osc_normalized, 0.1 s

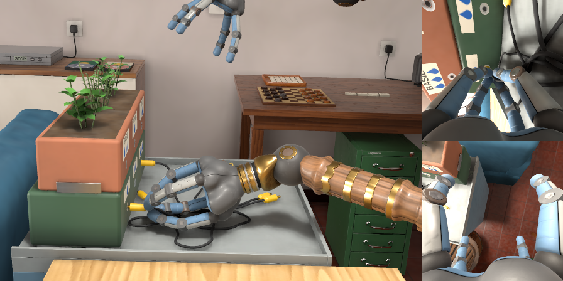R 746 -268 310, 44 21 -87, -33 -87 -37, 195, tips 0 -110 179, 109 0 179, 0 109 179, -109 0 179. L 738 300 48, 93 14 -34, -13 -74 -66, 7, tips 0 14 179, 13 0 179, 0 -13 179, -14 0 179. Camera 495 1308 510, 13 -95 -30, -99 -14 3

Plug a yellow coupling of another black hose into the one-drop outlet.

[0.000, 0.000, 0.000, 0.000, 0.000, 0.000, -1.00, 0.000, 0.000, 0.000, 0.000, 0.000, 0.000, 0.000, 0.000, 0.000, 0.000, 0.000, 0.000, 0.000, 0.000, 0.000, 0.000, 0.000, 0.000, 1.00, 0.000, 0.023, 0.024, 0.047, 0.000, 0.037, 0.000, -0.048, 0.036, -0.047, 0.000, 0.037]
